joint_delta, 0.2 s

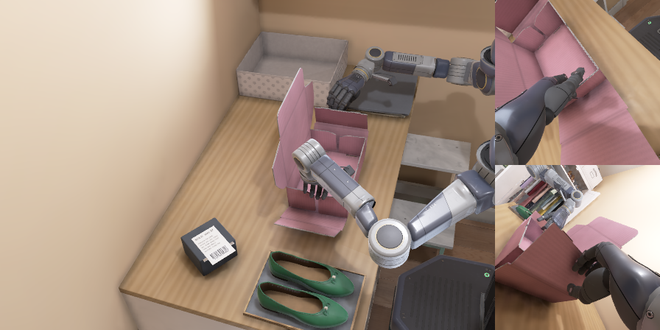R joints 67 60 -76 78 131 -66 -90, 531 -206 935, 36 56 -74, 12 76 63, 25, tips 15 27 124, 21 66 125, 4 67 125, -13 67 121, -28 69 110. L joints 39 78 -77 77 90 -88 -55, 514 180 887, 1 32 -95, 1 95 32, 0, tips 64 -96 80, 23 -80 105, 4 -84 111, -13 -78 106, -32 -68 91. Torso joints 516. Base. Camera 288 1150 2009, 30 -66 -69, -94 -33 -9

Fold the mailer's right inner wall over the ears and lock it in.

R435521488495500512523508t500496500i501507500m500504500r500504500l500504500 L496498490498492499501500i501497502r500499500l500500500
